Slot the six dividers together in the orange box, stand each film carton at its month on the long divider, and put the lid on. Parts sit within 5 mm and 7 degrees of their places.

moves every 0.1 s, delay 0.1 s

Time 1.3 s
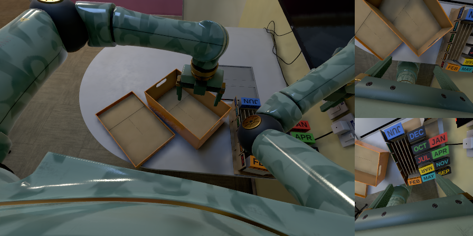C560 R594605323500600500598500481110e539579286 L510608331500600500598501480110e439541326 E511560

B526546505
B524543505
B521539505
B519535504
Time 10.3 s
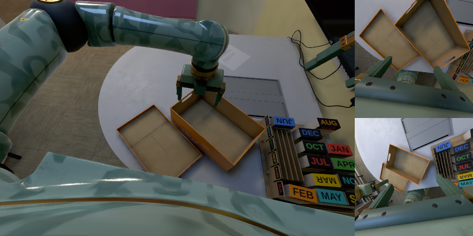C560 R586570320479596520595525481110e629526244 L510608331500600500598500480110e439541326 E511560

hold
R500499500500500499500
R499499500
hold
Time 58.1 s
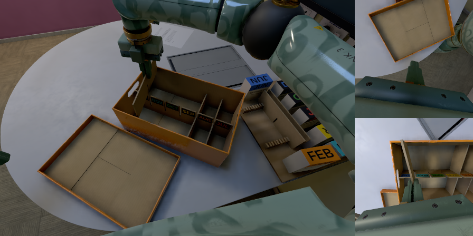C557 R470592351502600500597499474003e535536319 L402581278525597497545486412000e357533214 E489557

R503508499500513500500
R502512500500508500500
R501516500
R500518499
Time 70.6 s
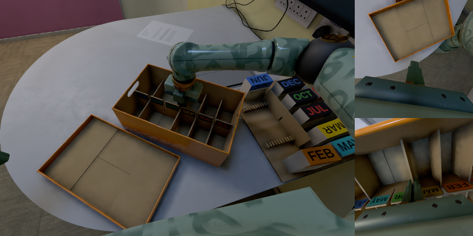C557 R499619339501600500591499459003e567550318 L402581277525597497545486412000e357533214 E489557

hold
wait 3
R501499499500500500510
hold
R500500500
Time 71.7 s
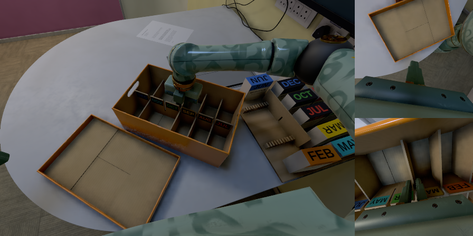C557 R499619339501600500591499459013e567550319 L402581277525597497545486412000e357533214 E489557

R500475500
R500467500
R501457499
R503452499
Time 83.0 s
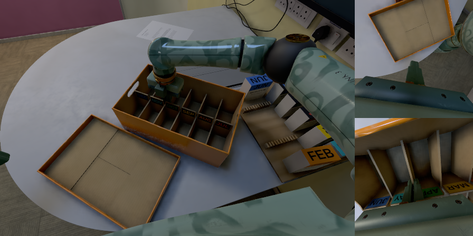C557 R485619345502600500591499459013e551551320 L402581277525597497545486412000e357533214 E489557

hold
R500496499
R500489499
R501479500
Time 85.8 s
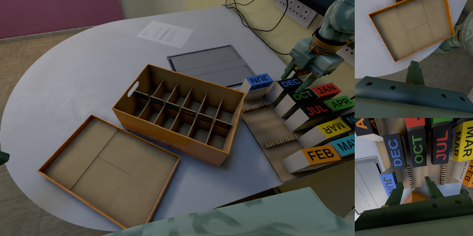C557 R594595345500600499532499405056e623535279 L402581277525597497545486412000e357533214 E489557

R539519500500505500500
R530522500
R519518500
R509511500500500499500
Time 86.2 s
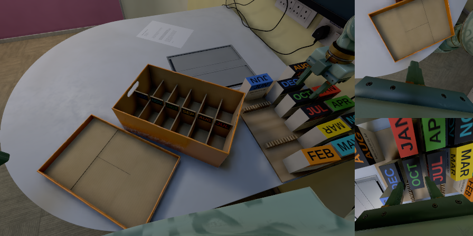C557 R607603345499600499528499404056e624536276 L402581277525597497545486412000e357533214 E489557

R503505500
hold
hold
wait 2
R499503499501500500500
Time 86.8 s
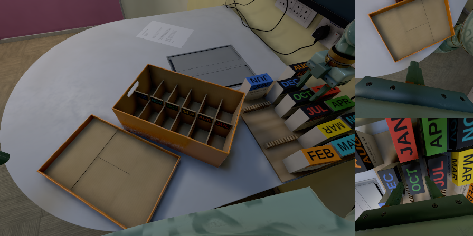C557 R608605345500600499528499404056e624536277 L402581277525597497545486412000e357533214 E489557

R499508498
R500513498
R500516499
R500515500
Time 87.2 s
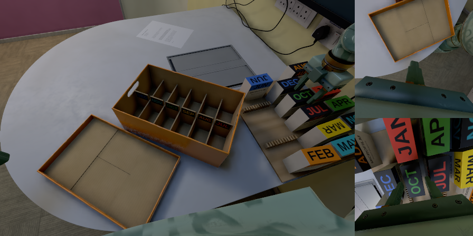C557 R607610345500600499527499404056e624537277 L402581277525597497545486412000e357533214 E489557

R500511500
R500505500
hold
hold
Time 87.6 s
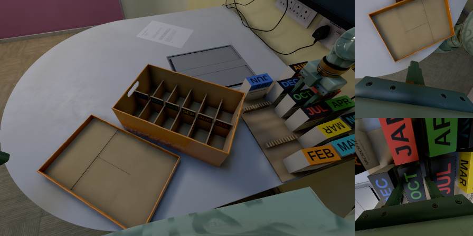C557 R607613345500600499528499404056e624538277 L402581277525597497545486412000e357533214 E489557

R500500500500500500486
hold
hold
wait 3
R500492499
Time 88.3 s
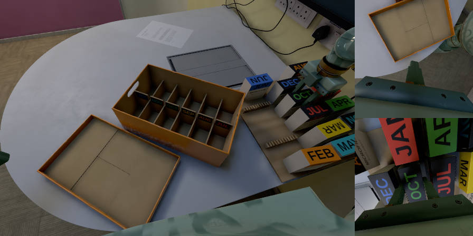C557 R607613345500600499528499404045e624538277 L402581277525597497545486412000e357533214 E489557

R500483499
R500469500
R500458500
R500449499
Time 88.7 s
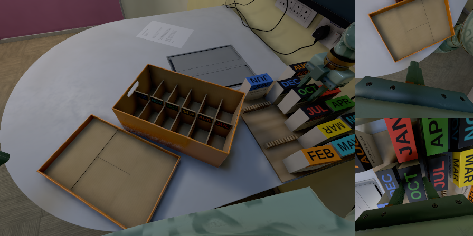C557 R607604345500600499528499404045e625537276 L402581277525597497545486412000e357533214 E489557

R499445499
R493445498
R483451497500499499500
R468468495500494499500
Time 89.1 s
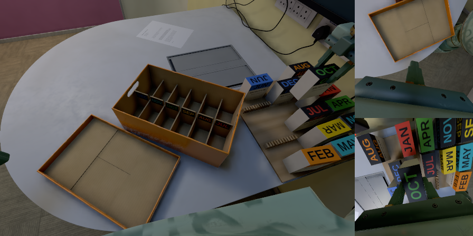C557 R604580344501600500528500404045e625533275 L402581277525597497545486412000e357533214 E489557

R454485492500489500500e496493510
R446496490500487500500
R443499490500487500500
R443501489499488501500
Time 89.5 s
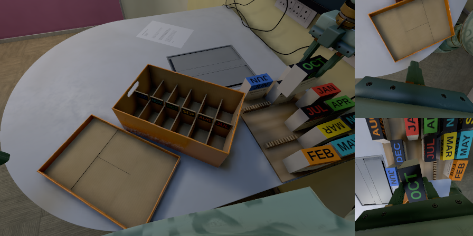C557 R583576341502600500544500410045e622531281 L402581277525597497545486412000e357533214 E489557

R444501489499489501500
R444501489500489500500
R443500490500489500500
R443500490500488501500
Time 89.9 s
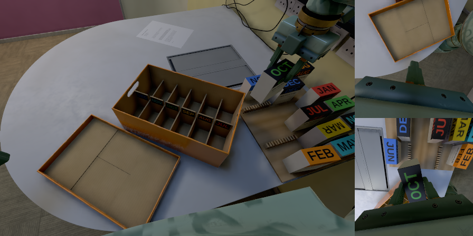C557 R562577337502600500556499417045e617530288 L402581277525597497545486412000e357533214 E489557

R444500490500488501500
R445500489500489501500
R444500489500489500500
R444500490500489500500
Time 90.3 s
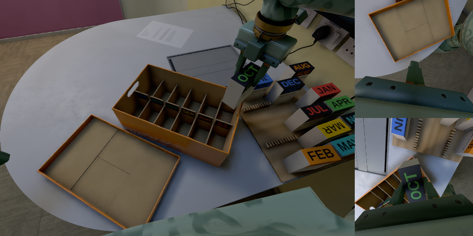C557 R536577332502600500571499429045e602527305 L402581277525597497545486412000e357533214 E489557

R444500490500489500500
R445500490500488501500
R444500490500488501500
R444501490500489501500
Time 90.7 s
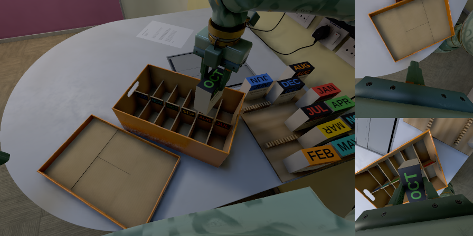C557 R515577329502600500580499441045e588525313 L402581277525597497545486412000e357533214 E489557

R445501490500489500500e449502516
R449500491500490500500e450505512
R455499492500491501500e458502507
R466499494500493501500e468502504
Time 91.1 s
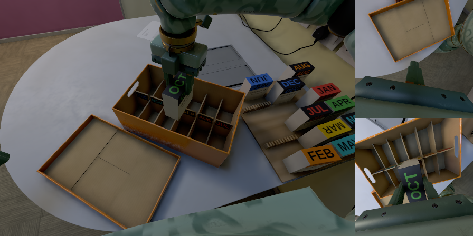C557 R491578324502600500589498455045e562525320 L402581277525597497545486412000e357533214 E489557

R478500496500495501500e479502502
R489500499
hold
hold
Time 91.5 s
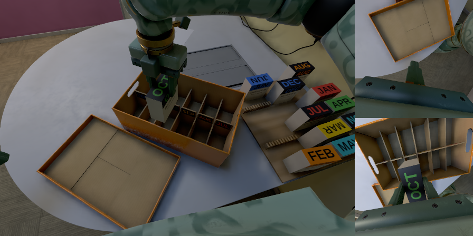C557 R484578324501600500591499459045e556526321 L402581277525597497545486412000e357533214 E489557

hold
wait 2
R500505499
R500514499
R499525499
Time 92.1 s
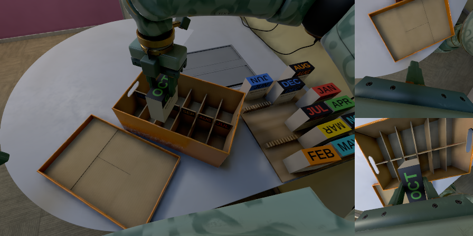C557 R484580324501600500591499459045e556528321 L402581277525597497545486412000e357533214 E489557

R499532500
R500537500
R501538500e501531499
R501538500
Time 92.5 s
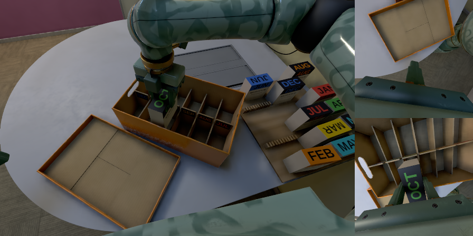C557 R484594324502600500591499459045e556538321 L402581277525597497545486412000e357533214 E489557

R500537500
R500531499
R500524499
R501517500
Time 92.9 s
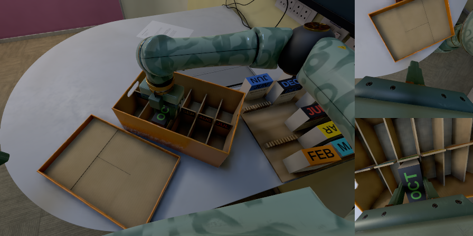C557 R484609324502600500591499459045e556548320 L402581277525597497545486412000e357533214 E489557

R501513499
R500506500
R500502499500500500510
R500499500500500500506
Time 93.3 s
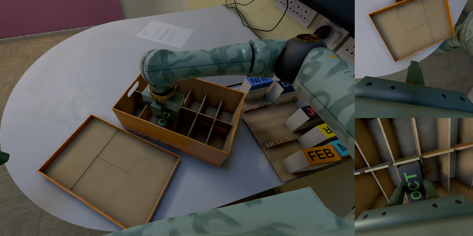C557 R484614324502600500591499459047e556551320 L402581277525597497545486412000e357533214 E489557

hold
hold
hold
hold
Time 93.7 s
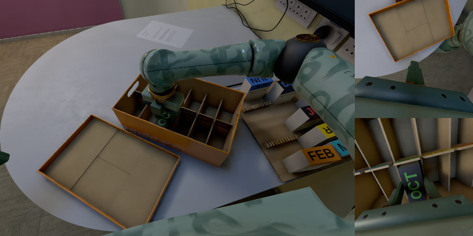C557 R484614324502600500591499459051e556551320 L402581277525597497545486412000e357533214 E489557

hold
R500493499
R500485499
R500475500
R501466500
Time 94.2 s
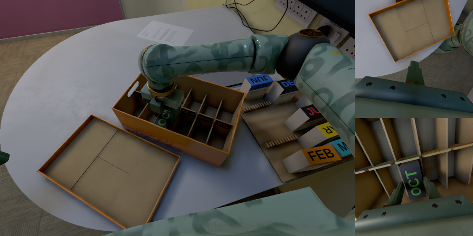C557 R484608324502600501591499459051e556547320 L402581277525597497545486412000e357533214 E489557

R506458500e507474503
R514457502501501500505
R528471505502506499500
R542487507502510497500
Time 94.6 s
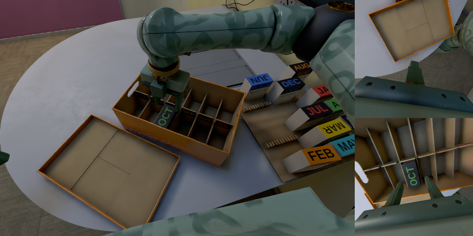C557 R490592325502600502590500456056e562536321 L402581277525597497545486412000e357533214 E489557

R551498508502512496500
R554500509502512496500
R555502509502512496500e545499486
R555502509503512496500
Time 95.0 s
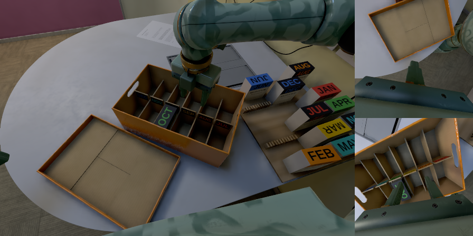C557 R509591328506600505582497443056e576532318 L402581277525597497545486412000e357533214 E489557

R555502509503512496500
R555502510503511496500
R555501510503511496500
R555501509502512496500
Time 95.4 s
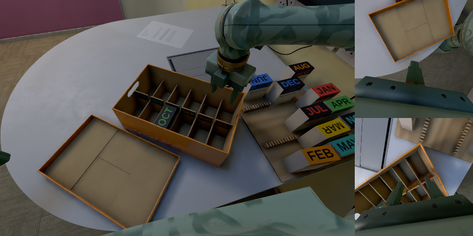C557 R535593333513599508570497428056e598532308 L402581277525597497545486412000e357533214 E489557

R555501509502512497500
R554502509503512497500
R554502509503511496500
R554501509503511496500
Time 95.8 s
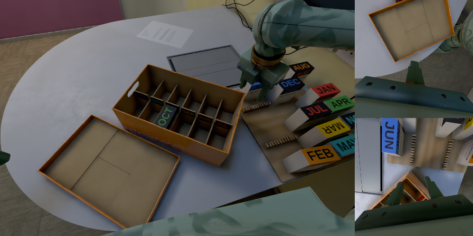C557 R558593337518598509556497417056e611533296 L402581278525597497545486412000e357533214 E489557

R555501509503511496500
R555501509503512496500
R554501509503512496500
R554501509503512496500
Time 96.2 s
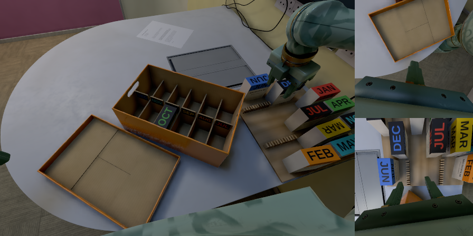C557 R581594341525597509541498409056e620534285 L402581278525597497545486412000e357533214 E489557

R552503509503511496500
R550505509503510497500
R549510511502506498500
R549514512
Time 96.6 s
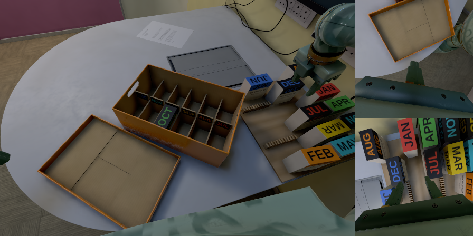C557 R600596344529595508529499404056e623535280 L402581278525597497545486412000e357533214 E489557

R545517511
R538516510
R527512507
R517508505
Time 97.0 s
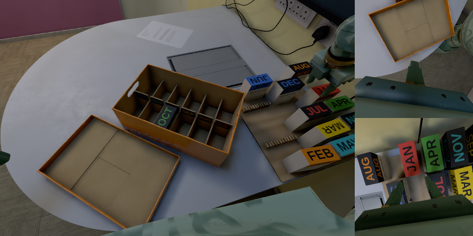C557 R619603348530595508528499404056e625536276 L402581278525597497545486412000e357533214 E489557

R507504503
R502501501
hold
hold
hold
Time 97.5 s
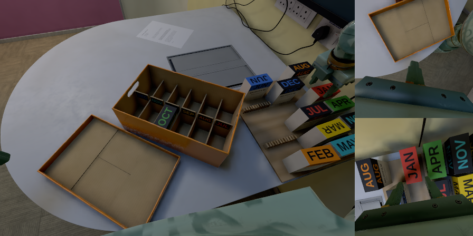C557 R621604349530595508528499404056e625537276 L402581278525597497545486412000e357533214 E489557

R502503500
R504507501
R506511502
R508512502
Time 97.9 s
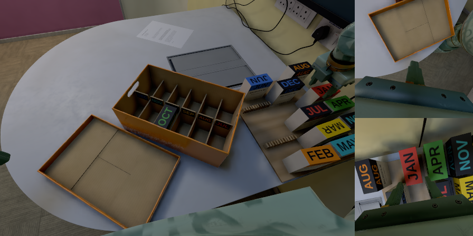C557 R623607350530595508528499404056e624537277 L402581278525597497545486412000e357533214 E489557

R507511502
R505509501
R503505500
hold
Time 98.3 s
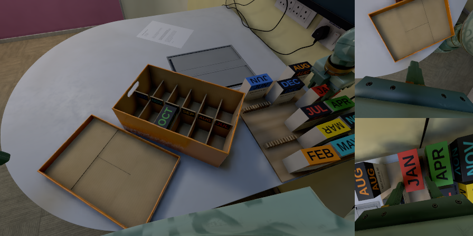C557 R625611350530595508528499404056e624538278 L402581278525597497545486412000e357533214 E489557

hold
R500499500500500500486
hold
hold
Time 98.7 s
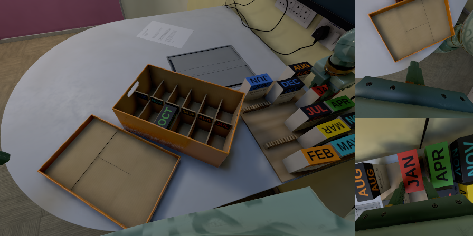C557 R625611350530595508528499404045e624538278 L402581278525597497545486412000e357533214 E489557

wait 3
R496494499
R492486497
R486475495
R481466494
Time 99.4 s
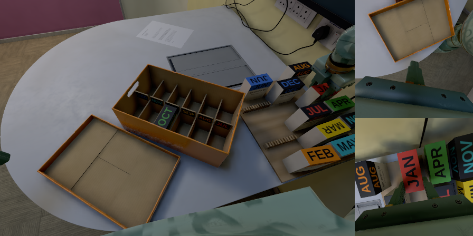C557 R622606349530595508528499404045e624537276 L402581277525597497545486412000e357533214 E489557

R478457493
R478452493
R479449494
R479450494
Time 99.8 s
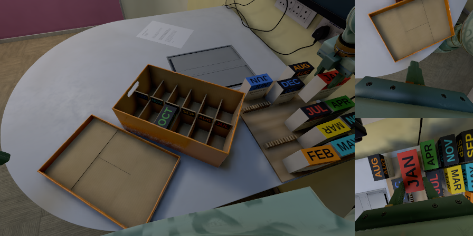C557 R613587347530595508528500404045e625534275 L402581278525597497545486412000e357533214 E489557

R473459492500497499500
R466471491499493499500
R458485489499488499500
R451494487499484499500e495494511
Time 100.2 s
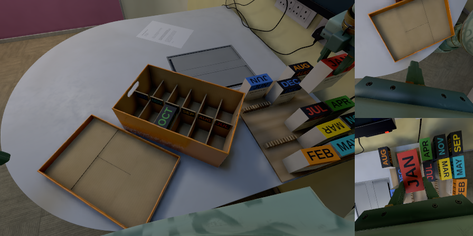C557 R600574343530595511537499407045e624532278 L402581278525597497545486412000e357533214 E489557

R448499486498482499500
R447500486498482499500
R446501485498482499500
R446500485498482499500
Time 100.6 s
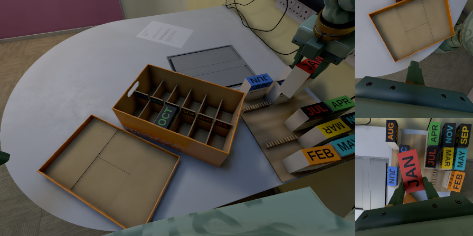C557 R578574337528595516560496420045e620529285 L402581277525597497545486412000e357533214 E489557

R446500485498481499500
R446500485499481499500
R446501485499482499500
R447501486498483499500
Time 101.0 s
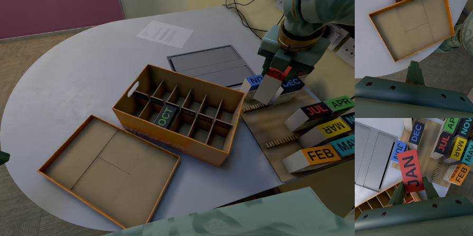C557 R555574331525594522579493439045e610526297 L402581277525597497545486412000e357533214 E489557

R450500487498484499500
R456500488499485499500
R468500491500489499500
R479499494500493500500
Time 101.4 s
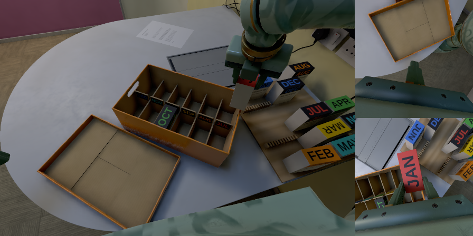C557 R537575327522594525590490457045e597523307 L402581277525597497545486412000e357533214 E489557

R490499497
R497499498500499500500
hold
R500499500
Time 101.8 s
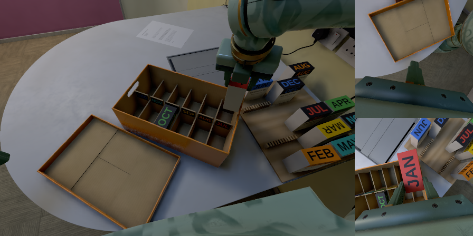C557 R534575326521594525591490459045e595523309 L402581277525597497545486412000e357533214 E489557

hold
hold
hold
R500506499
R500514499
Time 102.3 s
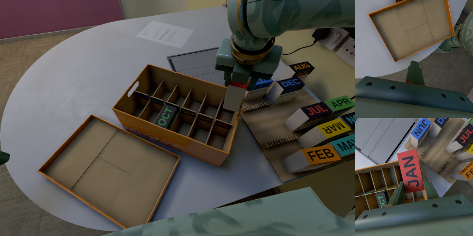C557 R534575326521594525591490459045e595524309 L402581277525597497545486412000e357533214 E489557

R500524499
R500532500e498527503
R500538499499500500500
R500539500
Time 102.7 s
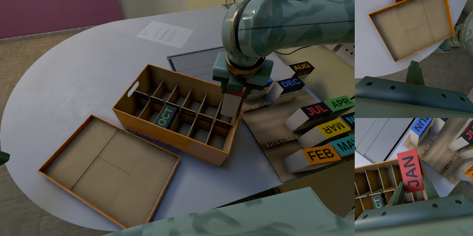C557 R534587326522594525591490459045e595533310 L402581277525597497545486412000e357533214 E489557

R500538500
R500537499
R500531499
R500524500
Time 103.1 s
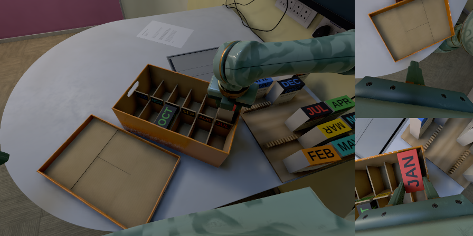C557 R534603326522594524591489459045e594544309 L402581277525597497545486412000e357533214 E489557

R500518500
R501513499
R500506499
R500501500500500500510
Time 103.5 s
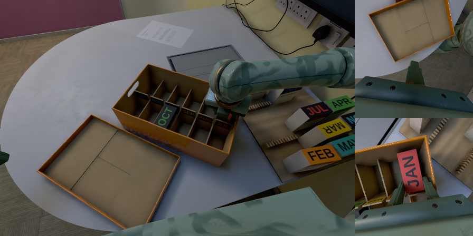C557 R534610326522594524591490459045e594548309 L402581277525597497545486412000e357533214 E489557

R500500500500500500504
R500499500
R499499500
hold
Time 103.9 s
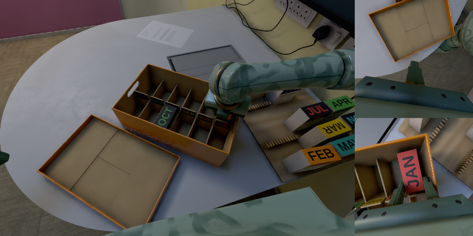C557 R534611326522595524591490459046e594548309 L402581277525597497545486412000e357533214 E489557

hold
hold
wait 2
R500493500
R499485500
